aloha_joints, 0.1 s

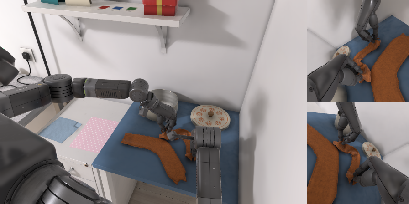R joints 33 50 -12 110 57 -78 3, 514 -315 39, 3 1 -100, 93 38 3, 0, tips 14 39 125, 22 51 126, 4 51 126, -13 47 121, -27 49 110. L joints 87 0 -84 65 74 -52 7, 565 -169 39, 1 -4 -100, -51 86 -4, 0, tips 15 -38 125, 22 -51 126, 4 -49 125, -13 -47 122, -27 -49 109. Torso joints 198. Base. Camera -32 -460 681, 69 41 -60, 52 -86 0
[1.523, 0.001, -1.469, 1.143, 1.283, -0.900, 0.125, 0.00, 0.015, -0.038, 0.125, 0.022, -0.051, 0.126, 0.004, -0.049, 0.125, -0.013, -0.047, 0.122, -0.027, -0.049, 0.109, 0.584, 0.873, -0.217, 1.913, 0.991, -1.361, 0.056, 0.00, 0.014, 0.039, 0.125, 0.022, 0.051, 0.126, 0.004, 0.051, 0.126, -0.013, 0.047, 0.121, -0.027, 0.049, 0.110, 0.198, 0.000, 0.000, 0.000]

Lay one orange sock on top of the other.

[1.523, 0.078, -1.420, 1.202, 1.364, -0.907, -0.021, 0.00, 0.017, -0.055, 0.118, 0.020, -0.041, 0.122, 0.004, -0.045, 0.123, -0.013, -0.047, 0.122, -0.027, -0.049, 0.109, 0.656, 0.877, -0.232, 1.875, 1.114, -1.395, -0.085, 0.00, 0.016, 0.057, 0.119, 0.020, 0.041, 0.122, 0.004, 0.046, 0.123, -0.013, 0.048, 0.121, -0.028, 0.050, 0.109, 0.198, 0.000, 0.000, 0.000]
